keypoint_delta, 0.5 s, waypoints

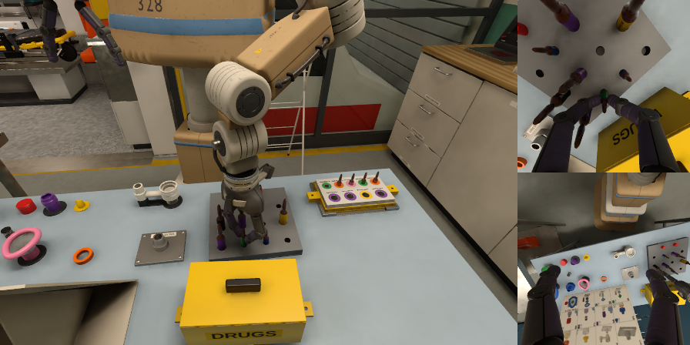R -348 159 561, 0 100 0, 99 0 -15, 126, tips 0 -74 146, 0 74 147. L -29 451 349, 0 100 0, 79 0 -61, 7, tips 0 13 145, 0 -11 146. Base. Camera 505, 0 63 78, 100 -1 0

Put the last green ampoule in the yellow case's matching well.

R500500500499500501499500501 L541409534495500504506500496t500491496i500514493
